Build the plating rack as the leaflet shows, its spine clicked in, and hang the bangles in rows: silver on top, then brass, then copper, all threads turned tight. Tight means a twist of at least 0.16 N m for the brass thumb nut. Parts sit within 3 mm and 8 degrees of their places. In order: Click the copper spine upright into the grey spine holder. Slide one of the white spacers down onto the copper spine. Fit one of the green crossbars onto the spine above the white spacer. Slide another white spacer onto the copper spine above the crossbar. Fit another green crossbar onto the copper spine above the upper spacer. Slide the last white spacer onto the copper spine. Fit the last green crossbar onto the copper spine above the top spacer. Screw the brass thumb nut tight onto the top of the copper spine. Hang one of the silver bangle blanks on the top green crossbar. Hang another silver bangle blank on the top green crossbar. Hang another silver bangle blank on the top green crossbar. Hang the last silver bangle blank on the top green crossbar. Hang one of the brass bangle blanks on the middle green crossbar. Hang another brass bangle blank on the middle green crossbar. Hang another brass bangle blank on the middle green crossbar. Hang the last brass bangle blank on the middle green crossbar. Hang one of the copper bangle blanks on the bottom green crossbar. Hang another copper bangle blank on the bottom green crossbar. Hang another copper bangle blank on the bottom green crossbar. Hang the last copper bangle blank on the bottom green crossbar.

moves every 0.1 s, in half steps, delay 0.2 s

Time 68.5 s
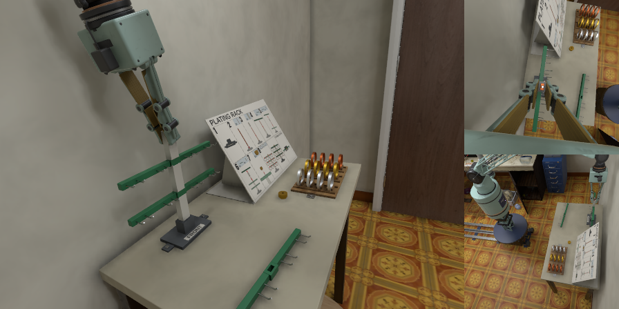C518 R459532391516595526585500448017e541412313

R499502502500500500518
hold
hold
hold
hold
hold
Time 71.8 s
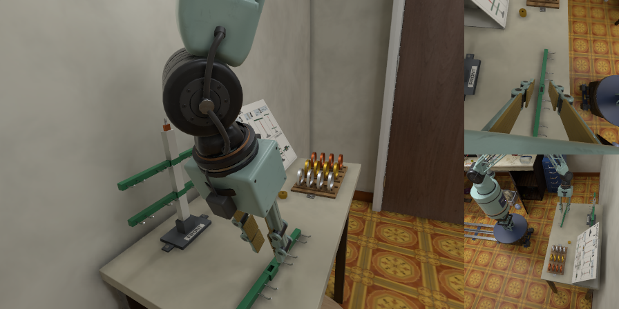C518 R510584352522593530580500440041e541402301

R500498500500500500500
hold
hold
R499514497
R498528495
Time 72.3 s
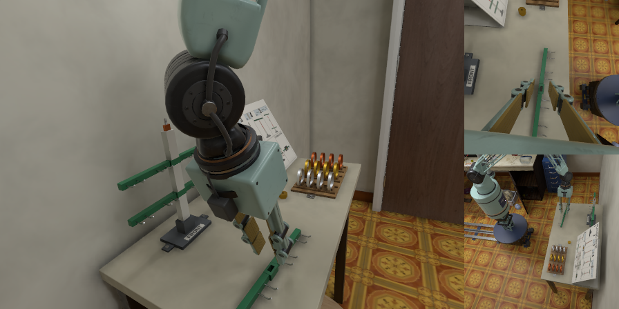C518 R510584352522593530580500440041e541402301

R498540495
R498540495
R500532496
R501522498
R500508500
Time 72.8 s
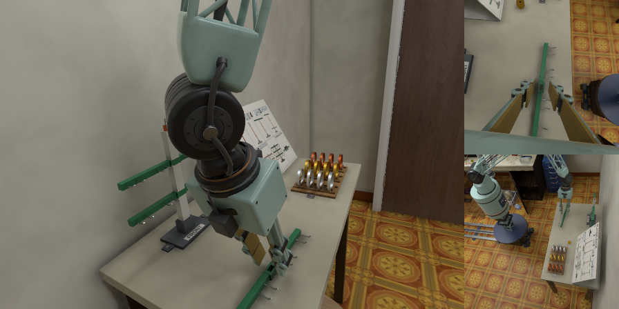C518 R510593350523593530580500440041e537409302

hold
hold
R500500500500500500460
hold
hold
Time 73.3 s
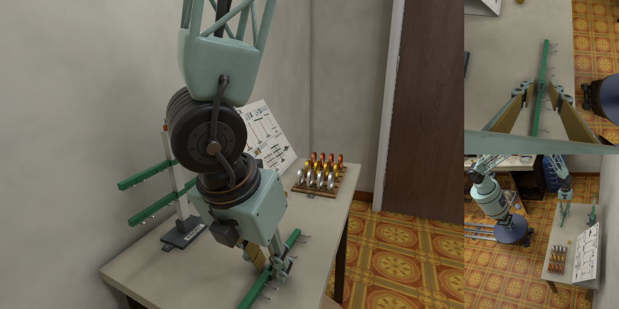C518 R509594350522593530580500440041e537409302

hold
hold
hold
hold
hold
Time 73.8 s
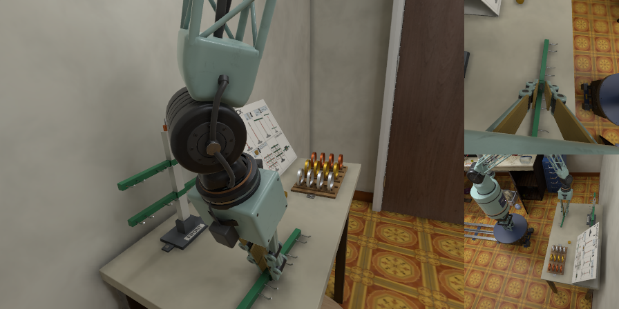C518 R509594350523593530580500440017e537410302

R499480502
R497458503
R491426511
R482406521500500500500
R473390532498498499500
R464386539
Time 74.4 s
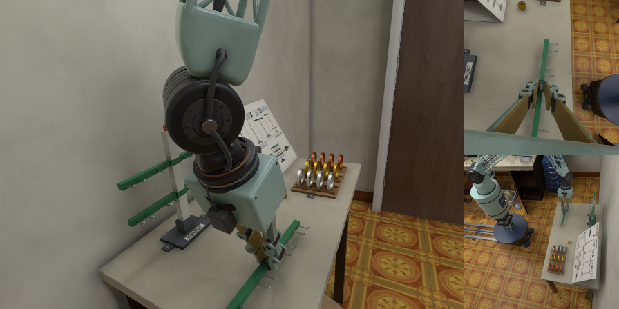C518 R508583352522593531581501441017e542400301

R459382545501498498500
R455380548501496498500
R455380550
R452386551503498499500
R449394554504496500500
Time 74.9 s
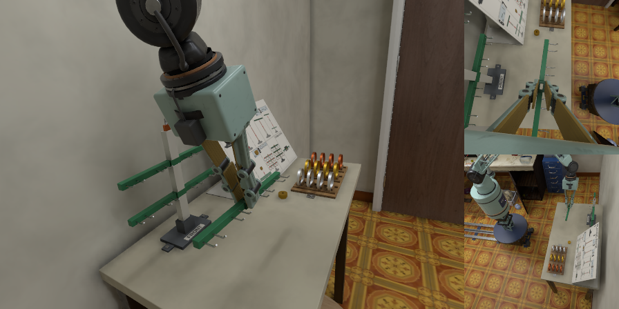C518 R498552363521593530582500443017e552386300

R443402556
R438414558503496499500
R434426559503496499500
R430438562
R430448562504496502500
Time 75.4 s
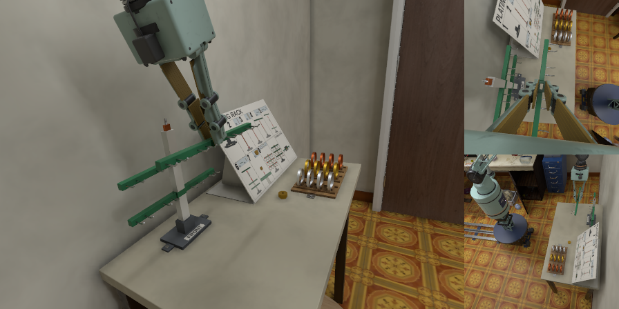C518 R483525377521593530584499445017e553387303

R438464554
R446478544
R461488529
R477496518
R490498509
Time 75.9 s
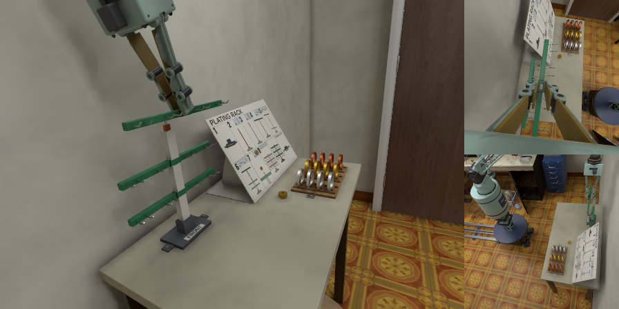C518 R467514391521593530585498447017e547400309

R495500502
R498500499502498501500
hold
hold
hold
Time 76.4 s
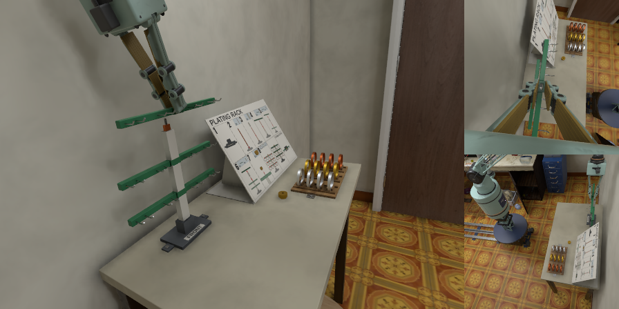C518 R465514392520593532585500448017e546400309

hold
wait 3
R488502497
R476506496
R469510496
R469512496
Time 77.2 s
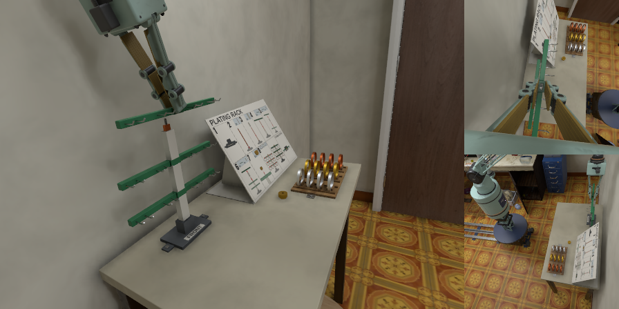C518 R464514392519593532585500448017e545402309

R480514496
R492520499
R499520502
R500516500
R500512500500500500500
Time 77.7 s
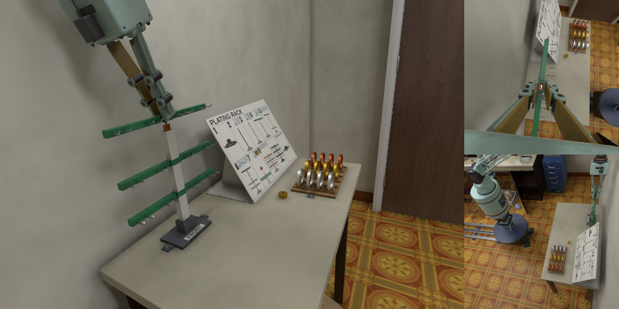C518 R458518391520593532585500447017e541408309

R500510500
R500508500
hold
hold
R500504500
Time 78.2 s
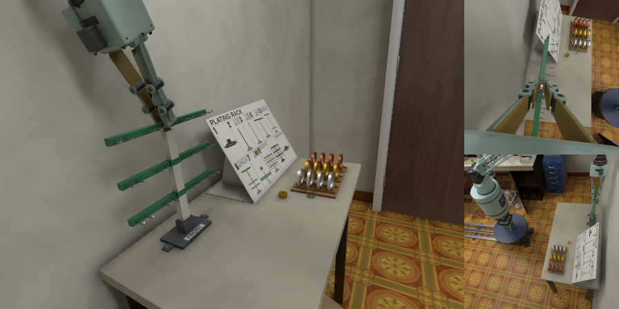C518 R458521391520593532585500447017e541409309

R500508500
R500510500
R500508500
hold
hold
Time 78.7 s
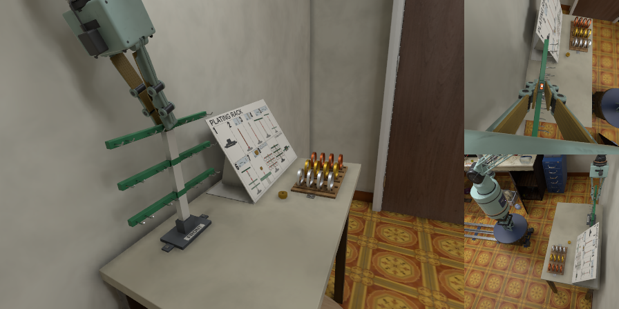C518 R458523391520593532585500447017e540410309

R500504500500500500518
hold
hold
hold
hold
hold
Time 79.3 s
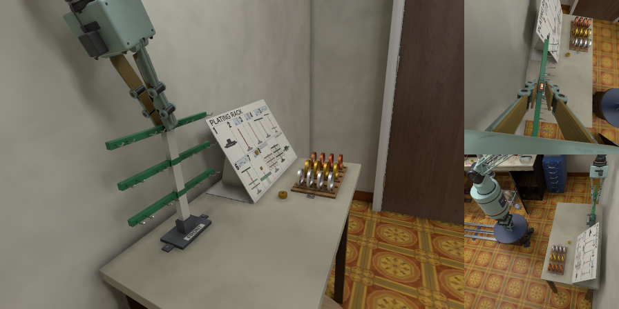C518 R458524391520593532585500447036e540410309

hold
hold
R500480500
R504460502501498498500
R514442502506488496500
R530442502510478491503
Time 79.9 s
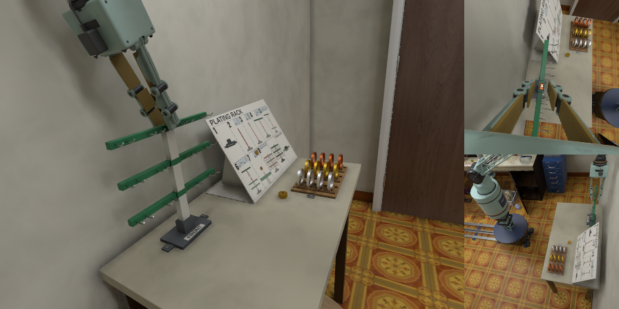C518 R459518391520592533586500449036e541408309

R551444502517466486503
R564454508524454480500
R572462514527448477500
R573468518528448475500
R570480524528446475500
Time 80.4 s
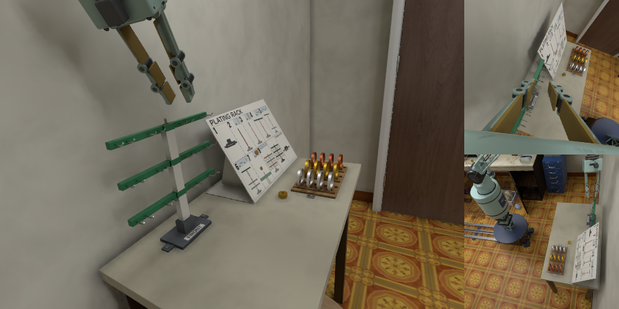C518 R472507393517582554598494479039e552385299

R566494524525444476503
R559510521518444477500
R549524519512446477500
R544540514507448479500
R541550511501448483500
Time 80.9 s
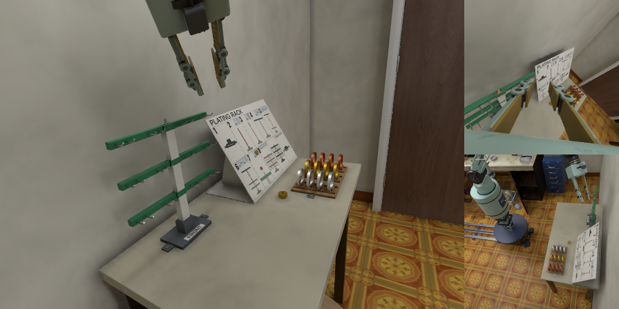C518 R489507399498567574592473527042e566370295

R540560513494450482503
R540568519490450483500
R538572523487450486500
R541578526483448484500
R542582529480448481500
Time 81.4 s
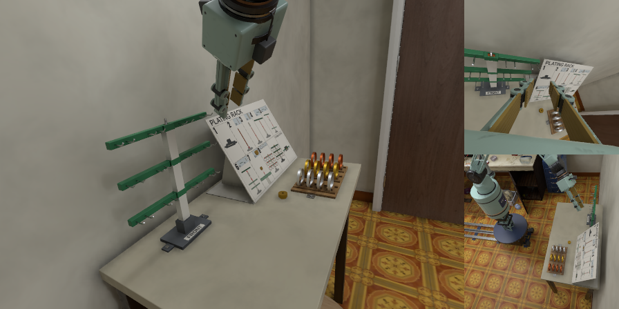C518 R499523404476571566565461565045e576368306

R545588532479446478500
R549588534477446477504
R541574531480454481500
R528554525486462487500
R519540521491468492500
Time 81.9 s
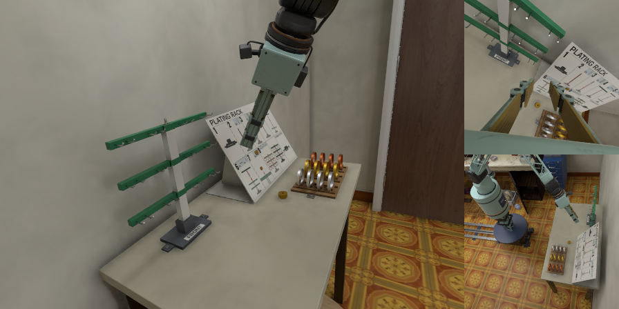C518 R511546412467587537516466593049e584376328

R521542518492470492500
R527556524489460491500
R535574530487448486503
R540582534486446481500
R537572527490450478500
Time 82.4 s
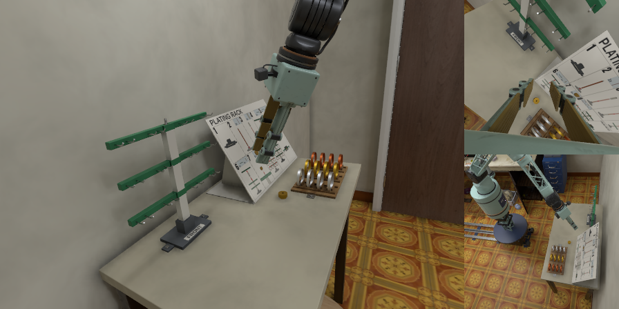C518 R518560417467592519481474595049e589387344

R535564524493452475504
R535566526497454471500
R533564525498458469500
R526552520500466470500
R520540515502474475500
